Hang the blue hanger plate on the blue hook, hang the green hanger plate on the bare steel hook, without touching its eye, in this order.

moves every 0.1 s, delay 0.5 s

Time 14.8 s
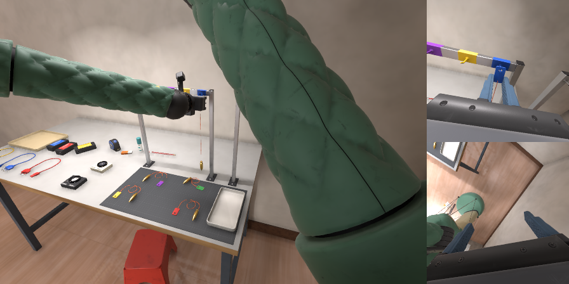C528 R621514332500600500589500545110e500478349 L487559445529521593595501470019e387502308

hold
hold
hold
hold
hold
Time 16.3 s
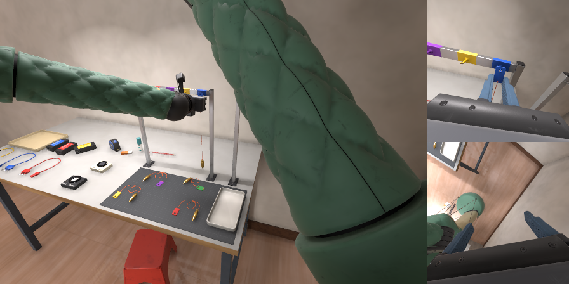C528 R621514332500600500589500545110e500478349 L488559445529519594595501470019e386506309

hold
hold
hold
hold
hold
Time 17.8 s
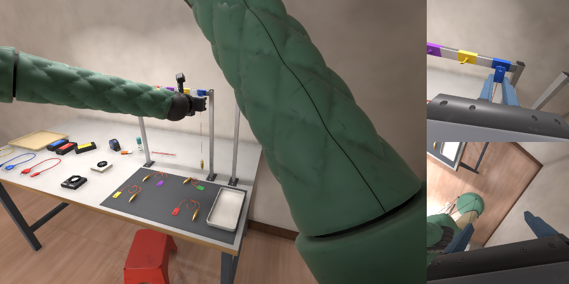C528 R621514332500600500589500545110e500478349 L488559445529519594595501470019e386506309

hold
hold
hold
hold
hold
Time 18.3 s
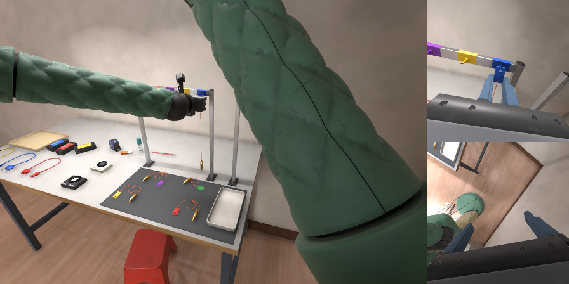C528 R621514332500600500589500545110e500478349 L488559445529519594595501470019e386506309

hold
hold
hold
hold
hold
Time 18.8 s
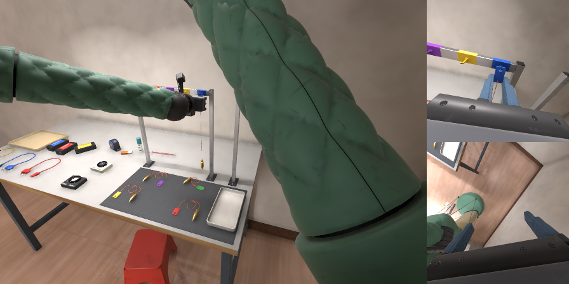C528 R621514332500600500589500545110e500478349 L488559445529519594595501470019e386506309

hold
hold
hold
hold
hold
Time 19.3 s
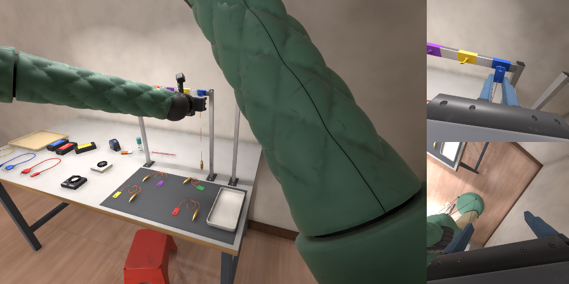C528 R621514332500600500589500545110e500478349 L488559445529519594595501470019e386506309

L500498498500500500523
hold
hold
hold
hold
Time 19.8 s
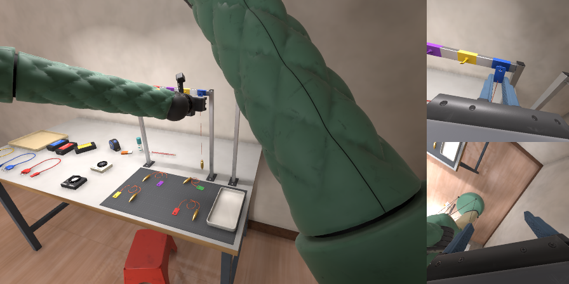C528 R621514332500600500589500545110e500478349 L488559445529519594595501470019e386506309

hold
hold
L497499494
L495501488
L493507481497497499500e498496497
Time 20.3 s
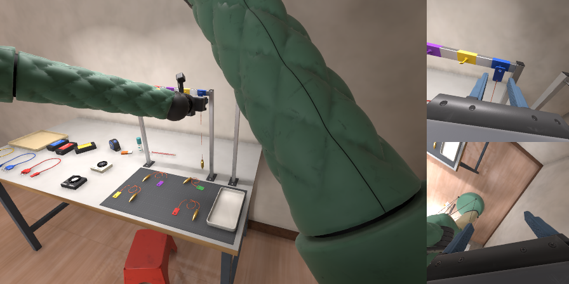C528 R621514332500600500589500545110e500478349 L488559445529519594595501470042e386505310

L493513477493494498500
L495516479490491497500
L496520484489488496500
L497524487487487495500
L496526489487486495500
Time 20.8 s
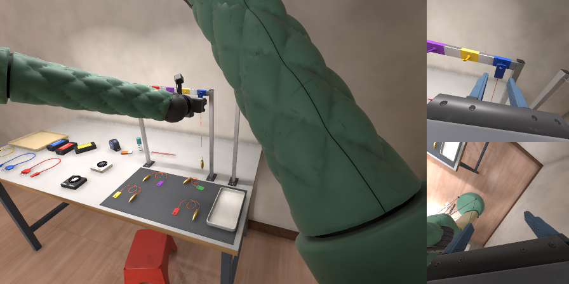C528 R621514332500600500589500545110e500478349 L486560442529520594596500471042e385505308

L496527490487486496500
L497528490488485496500
L497527491488485496500
L499529492488486496500
L499531493488486496500
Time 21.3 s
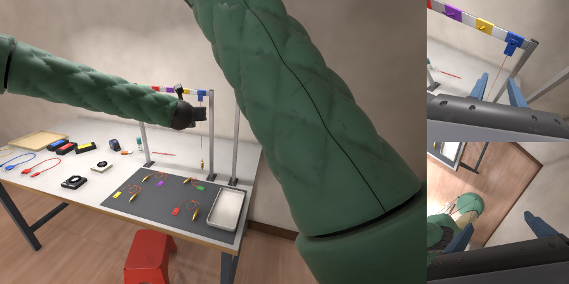C528 R621514332500600500589500545110e500478349 L484571434513536592599489490042e390497307

L500533493487485496500e522516517
L501532494487486496500e520518517
L502533494488487495500e516523517
L501535494487487494500
L501535495487488493500
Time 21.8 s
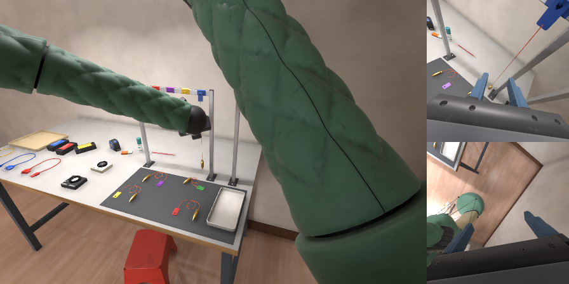C528 R621514332500600500589500545110e500478349 L483587430494555583597482519042e400497311

L502533496487489493500
L503534496486489492500
L504532496487490492500e505538515
L503532496487490491500e504539514
L504529496487490491500e503541513
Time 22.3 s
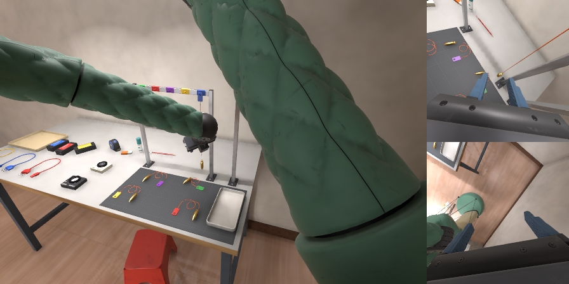C528 R621514332500600500589500545110e499478349 L483606428481574565587482546042e407505318

L503527496486490491500e503542512
L503527496486490491500e504542511
L503526496487490492500e505542510
L503525496487490492500e506542509
L502523495487490492500e508541509
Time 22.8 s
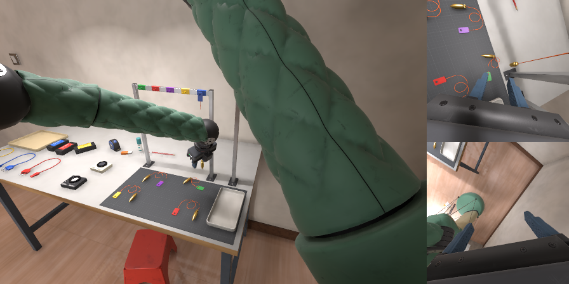C528 R621514332500600500589500545110e500478349 L485624427484590541573483566042e409521325

L501520496488491493500e509536507
L501516496491492495500e509532506
L501510497494494497500
L501506497496497498500
L500501499498498499500
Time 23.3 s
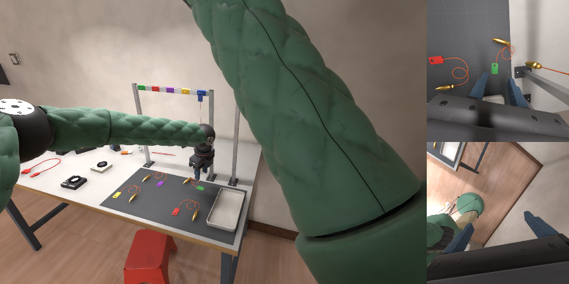C528 R621514331500600500589500545110e500478349 L487639425493599514557492582042e409539329

hold
hold
hold
L500501498501500499497
L500504498501500499491
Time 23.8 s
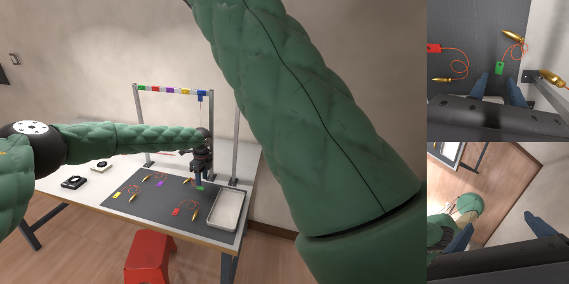C528 R621514331500600500589500545110e500478348 L488646424500600500547500588042e411550331

L500509499502499499500
L500512499504499498495
L500513499504499498500
L500512499503499498500e504512502
L500510499e506512502
L499508499
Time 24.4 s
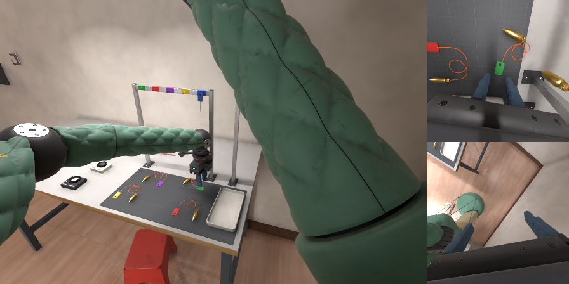C528 R621514331500600500589500545110e500478349 L488648424501600501547499588033e410551331

L500507499
L500503499
L499501498
hold
L499499499501500500472
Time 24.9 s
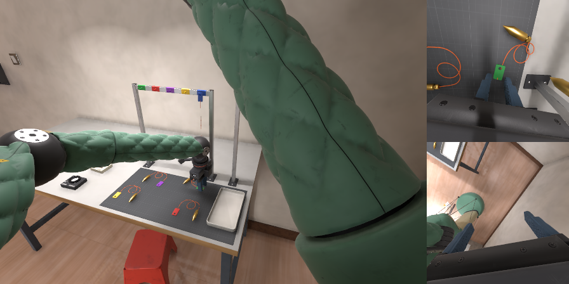C528 R621513331500600500589500545110e500477349 L488655424503600506545493589028e409554331

hold
L499499499500500500500
hold
hold
hold
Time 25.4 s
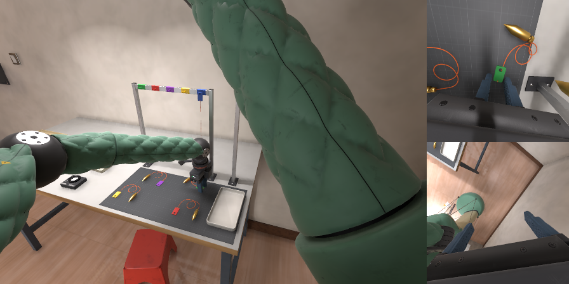C528 R621513331500600500589500545110e500477348 L488656424503600506545493589028e409556331

L500494499
L499487499
L498476499502501501500
L496466499505504503500e500479499
L494456501507506505500e499470497
L491450502509508506500e497468496
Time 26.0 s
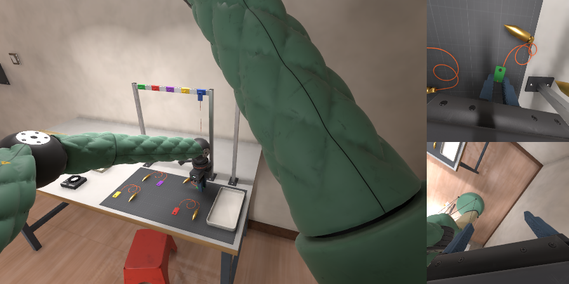C528 R621513331500600500589500545110e500477348 L488656424503600506545493589019e409556331

L487448503509508507500e496467494
L484447504510508508500e495466492
L483447504510508508500e495466491
L483449503509508508500e495470491
L482449504509508508500e495471490
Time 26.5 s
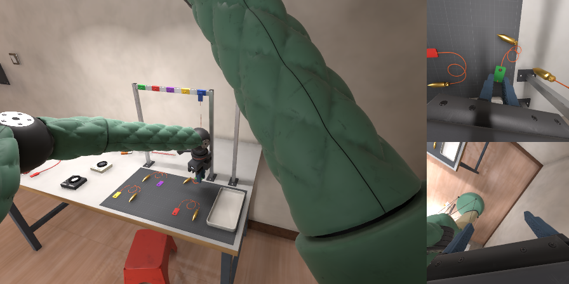C528 R621514331500600500589500545110e500477348 L486641425499599514551489585019e407545329

L483449505509508508500e496472489
L485450504509507508500e497474489
L485448504510507508500e496474488
L486449503509508508500e497475488
L488450503509508508500e497476487
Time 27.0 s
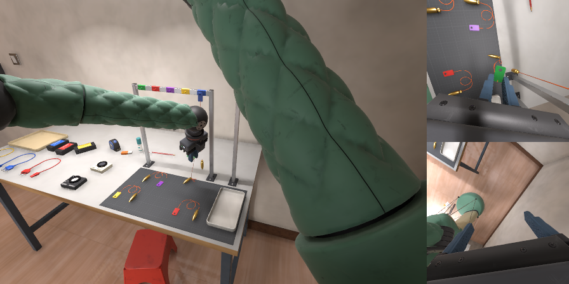C528 R621514331500600500589500545110e500478349 L478615428489594532565483574019e402524323

L489448503510508508500e497477487
L491448501509509507500e496479487
L495449500509510507500e497480487
L499455499509510506500e498484489
L505463497509510506500e499487491
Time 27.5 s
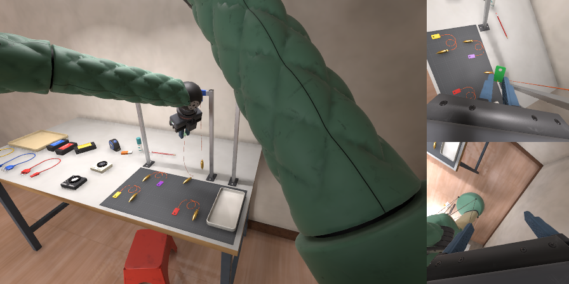C528 R621514332500600500589500545110e500478349 L470588431481585549578482561019e399505315

L510470495509510505500
L516479493509511505500
L520485492509512504500
L523492490508511503500
L527496489508511503500
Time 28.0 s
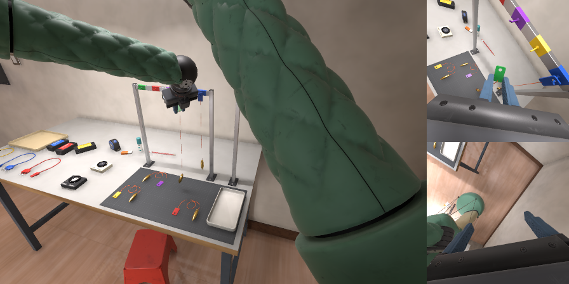C528 R621513332500600500589500545110e500478349 L468563432481573566589484543019e396490306

L533497488508512503500e508502506
L537498489508512503500e511503507
L542498489508512503500
L543499491508512503500
L541498494509512503500
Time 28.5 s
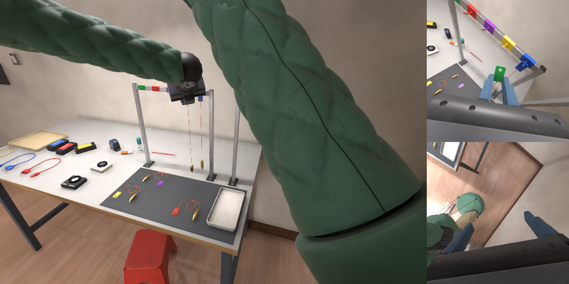C528 R621514332500600500589500545110e500478349 L478555428490561579596486523019e395484301

L537498497509512503500
L533498497509512503500
L528498498509511503500
L525498499509510503500
L523498500508510502500
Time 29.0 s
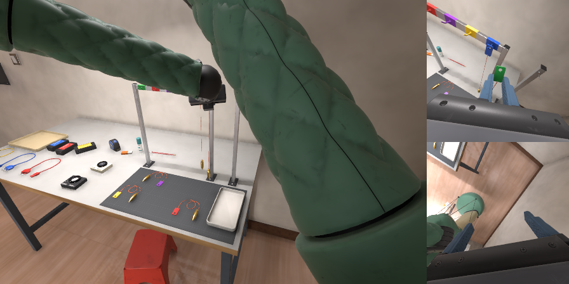C528 R621514332500600500589500545110e500478349 L499555424505548587600491499019e401484304

L518498502506507502500
L512498504504505501500
L508497503503503501500
L503498502
L501498500
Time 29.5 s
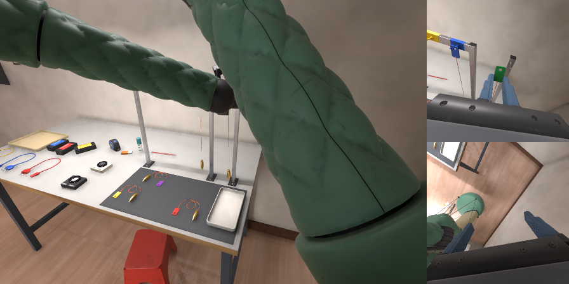C528 R621513332500600500589500545110e500478349 L515555424520535591598499479019e405489309

hold
hold
hold
hold
hold
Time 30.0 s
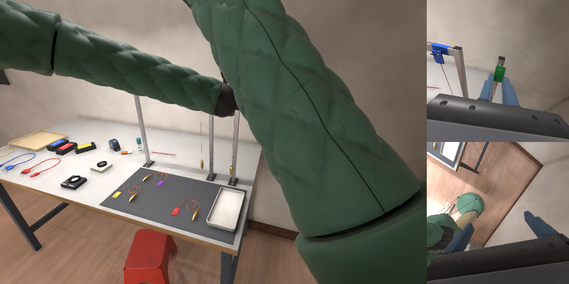C528 R621513332500600500589500545110e499478349 L520555426526530592596502472019e406493312

hold
hold
hold
L500499499
L500501500501501499500
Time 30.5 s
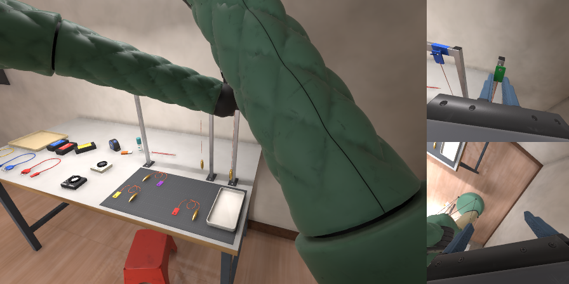C528 R621513332500600500589500545110e500478349 L520555426526531592596502472019e407493312

L501503501
L501503502501501499500
L501501503
L501501502
L501501502
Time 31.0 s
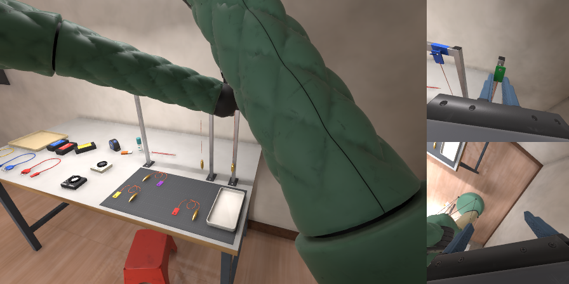C528 R621513332500600500589500545110e500478349 L521555427526530592596502472019e407493312

L501501502
L501500503
L501500503501500500500
L501500502502500499500
L500500502502500499500
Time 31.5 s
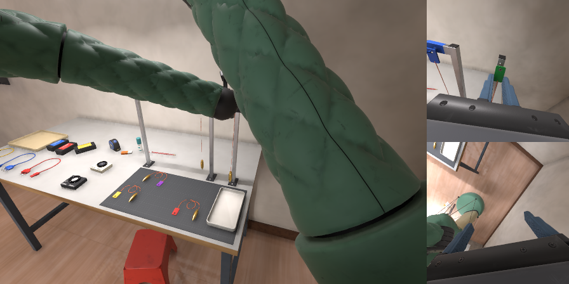C528 R621513332500600500589500545110e500478349 L521558428527529592596501471019e406496314

L500499503503500499500
L501498502503500499500
L501499502503500499500
hold
hold
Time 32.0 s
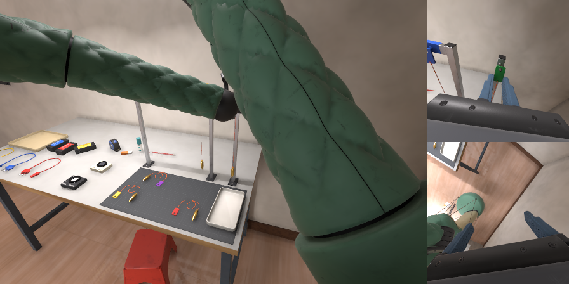C528 R621513332500600500589500545110e499478349 L522559431527528592596501471019e407499315

hold
hold
hold
hold
hold
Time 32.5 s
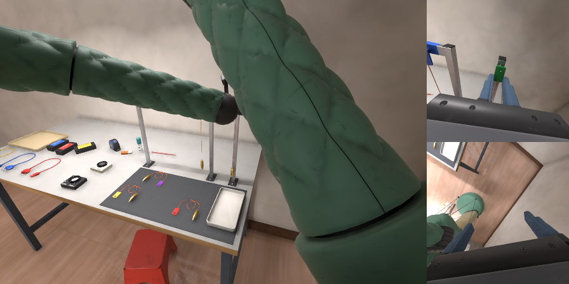C528 R621513332500600500589500545110e500478349 L522559432528524593596501471019e407503317

hold
hold
hold
L500498499500500500523
hold
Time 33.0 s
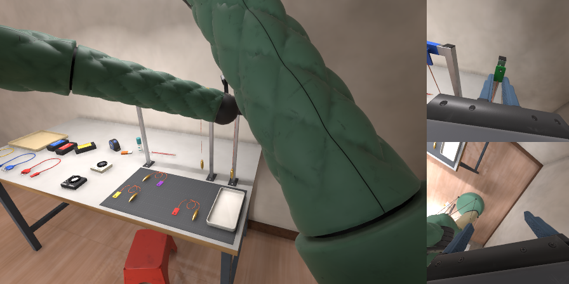C528 R621513332500600500589500545110e500478349 L522559432528524593596501471019e407503317

hold
L499498498
L498498496
L497497492e499500500
L495496484
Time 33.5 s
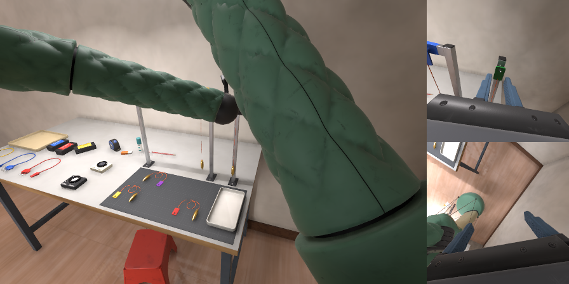C528 R621513332500600500589500545110e500478349 L523559433528524593596501471038e407503317

L492494473
L489494465
R499498498 L486492459
L486492457
L487492460
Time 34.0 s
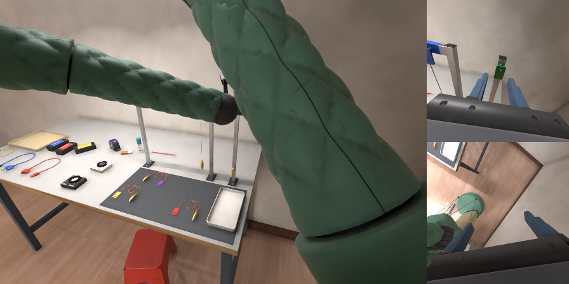C528 R621514332500600500589500545110e500478349 L522559431528524593596501471042e406502316

L490494468
L493496479
L496497488
L498498494
hold
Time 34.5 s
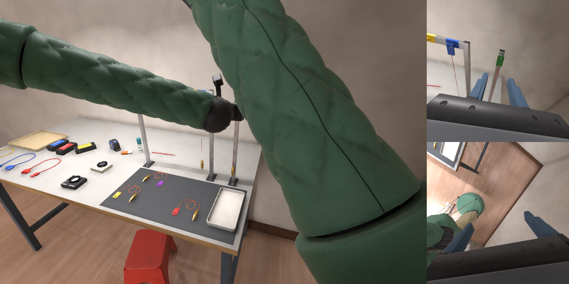C528 R621514332500600500589500545110e500478349 L516556412528524593596501471042e397496310

hold
hold
hold
hold
L500498498
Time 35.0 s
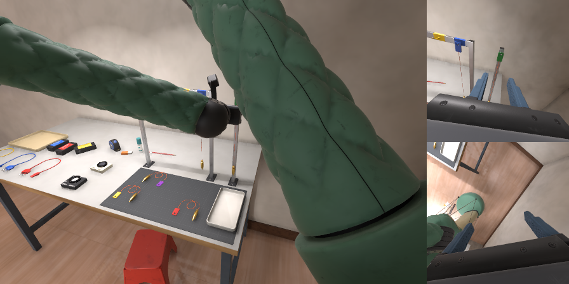C528 R621514332500600500589500545110e500478349 L513555404528524593596501471042e392493306

hold
hold
hold
hold
hold
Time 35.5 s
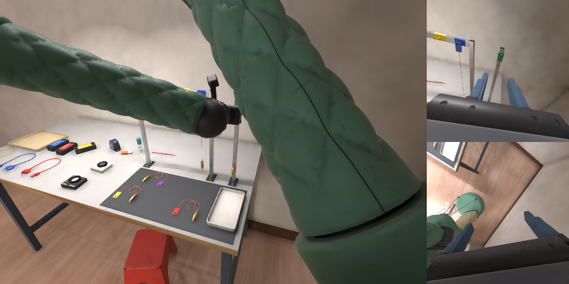C528 R621514332500600500589500545110e500478349 L513555404528524593596501471042e391493305

hold
hold
hold
hold
hold
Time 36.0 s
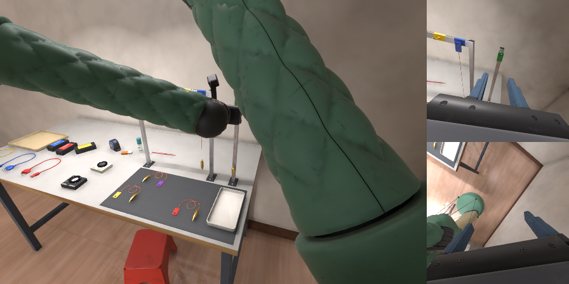C528 R621514332500600500589500545110e500478349 L513555404528524593596501471042e392493305

hold
hold
hold
hold
hold
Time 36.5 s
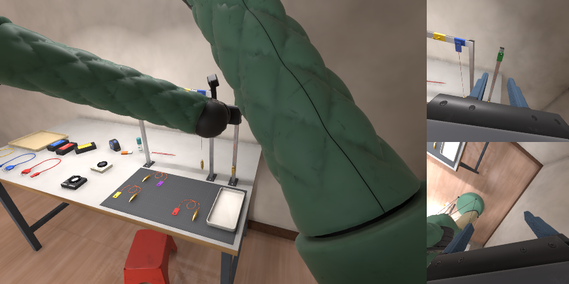C528 R621514332500600500589500545110e500478349 L513555404528524593596501471042e392493305

hold
hold
hold
hold
hold
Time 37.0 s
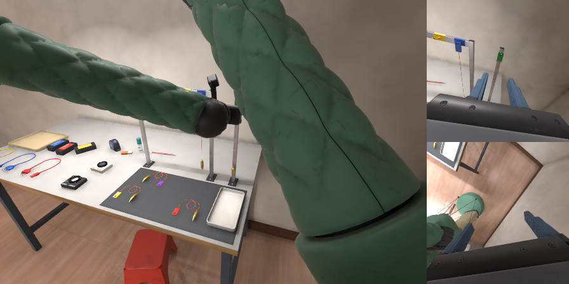C528 R621514332500600500589500545110e500478349 L513555404528524593596501471042e392493305

done
